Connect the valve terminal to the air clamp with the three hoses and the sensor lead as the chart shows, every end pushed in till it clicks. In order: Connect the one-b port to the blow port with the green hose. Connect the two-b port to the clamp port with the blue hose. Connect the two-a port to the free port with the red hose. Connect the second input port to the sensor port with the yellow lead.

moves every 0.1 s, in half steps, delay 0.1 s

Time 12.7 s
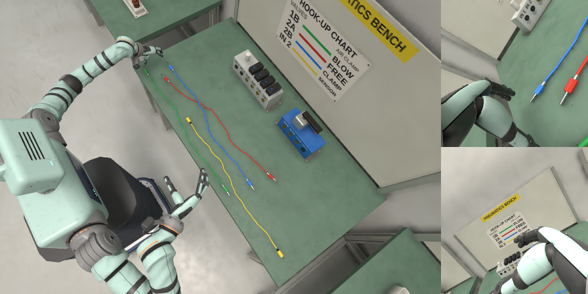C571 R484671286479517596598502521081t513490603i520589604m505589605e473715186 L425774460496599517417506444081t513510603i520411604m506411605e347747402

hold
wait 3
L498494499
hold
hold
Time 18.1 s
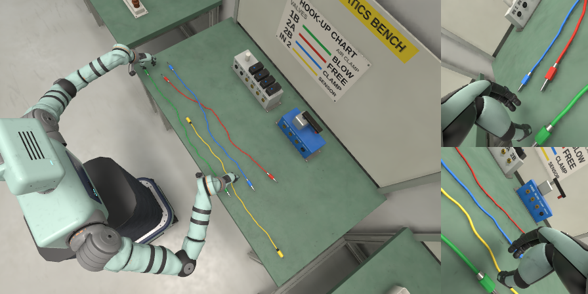C571 R522782303513599490582495556031t513518605i520562606m505561605e477754224 L419782455495599516417505445031t513482605i520438606m505439605e339751399

Rt500508498i500495499m500494499 Lt501492498i500505499m500506499
Rt500501500i500499500m500499500 Lt500499500i500501500m500501500
R498494496t500507499i500495499m500496499 Lt500492499i500505499m500504499
Rt500498500i500501500m500502500 Lt499502500i500499500m500498500
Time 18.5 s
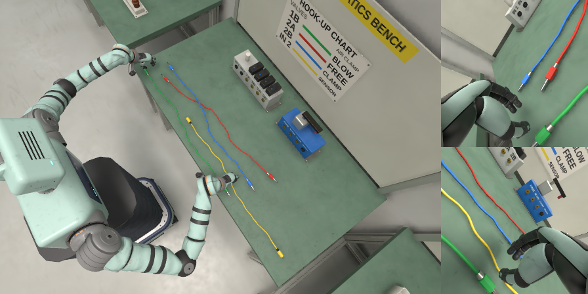C571 R522782303513599490582495556023t513522604i520557605m505557605e477754224 L419781455496599516417505444023t513478604i520443605m505443605e339751399

Rt500498500 Lt500502500
hold
hold
R492506494498500499500i500501500 L493506493i500499500
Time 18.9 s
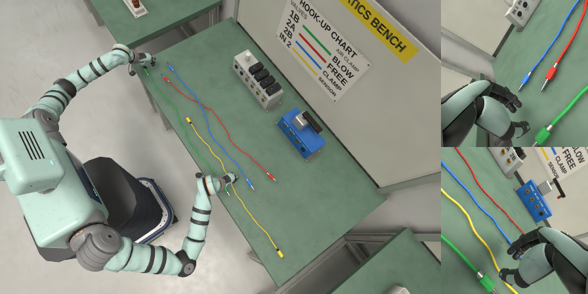C571 R522781303513599490582495556025t513521604i520558605m505559605e477754223 L419781455495599516417505444025t513479604i520442605m505441605e339751399

R485516490 L486516488
R481524485 L481524485
R480532484 L479530481500498500500
R485532487 L486528485
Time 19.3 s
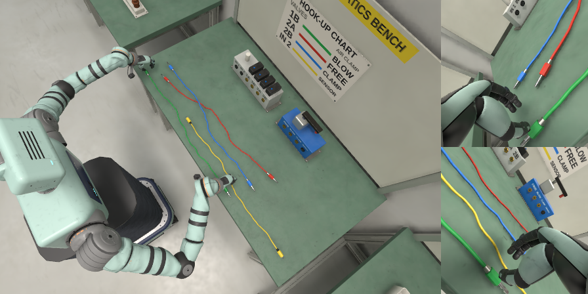C571 R519785301514599489582495556026t513520604i520559605m505559605e475756221 L416785453495599516417505444026t513480604i520441605m505441605e336752397

R493528493 L493526493
R497522498 L497522498
R498516499 L498516499
R499510497 L501508498
